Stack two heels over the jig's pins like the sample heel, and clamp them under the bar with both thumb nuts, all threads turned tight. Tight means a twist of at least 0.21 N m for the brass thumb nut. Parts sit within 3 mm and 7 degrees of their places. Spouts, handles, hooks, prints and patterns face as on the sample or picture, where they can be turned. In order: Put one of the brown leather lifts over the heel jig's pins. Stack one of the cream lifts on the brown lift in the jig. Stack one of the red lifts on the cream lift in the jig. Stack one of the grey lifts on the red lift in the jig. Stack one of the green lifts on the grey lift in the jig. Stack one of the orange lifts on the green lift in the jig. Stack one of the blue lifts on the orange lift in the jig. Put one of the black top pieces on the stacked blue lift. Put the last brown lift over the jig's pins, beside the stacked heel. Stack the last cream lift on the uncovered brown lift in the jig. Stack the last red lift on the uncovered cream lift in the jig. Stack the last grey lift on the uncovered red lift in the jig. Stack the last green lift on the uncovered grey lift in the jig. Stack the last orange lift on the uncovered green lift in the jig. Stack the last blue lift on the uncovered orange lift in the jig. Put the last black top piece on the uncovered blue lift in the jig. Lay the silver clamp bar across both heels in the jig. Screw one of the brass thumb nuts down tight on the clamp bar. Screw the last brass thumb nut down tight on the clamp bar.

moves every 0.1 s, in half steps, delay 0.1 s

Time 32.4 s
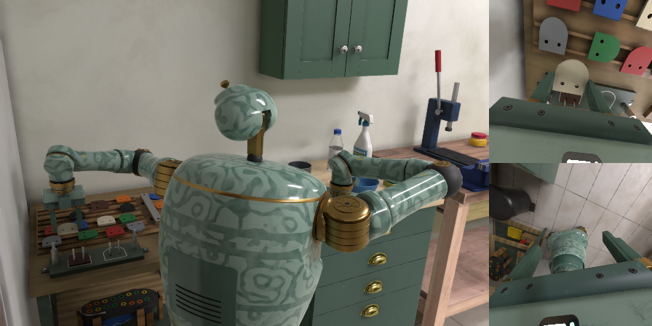C520 R574667550500600500587500452110e625603499 L371664535499600501591501541056e415627589

L558504423
L544512441
L524510466
L509504487
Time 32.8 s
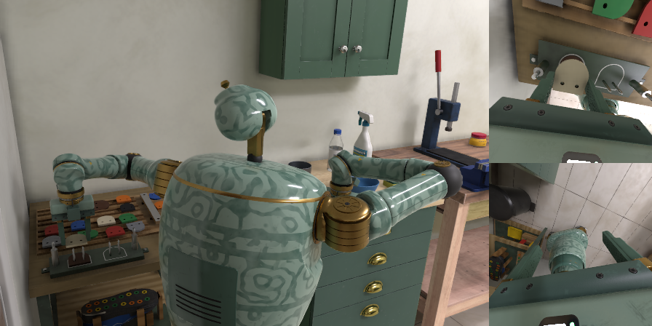C520 R574667550500600500587500452110e625603499 L382665520499600501591500541056e408630585

hold
L500500500
hold
L500508500
L502516499
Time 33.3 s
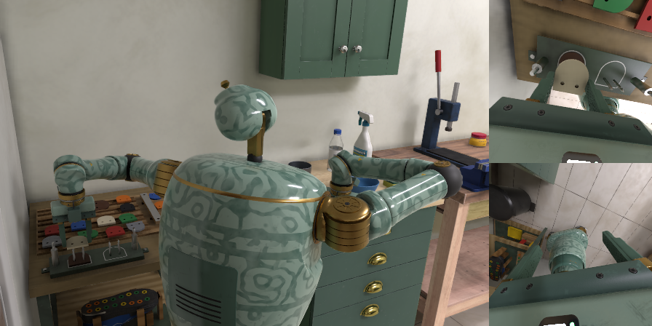C520 R574667550500600500587500451110e625603499 L382665520500600500591500541056e407630584

L500520497
L499520498499500498500
L500528500
L500536500
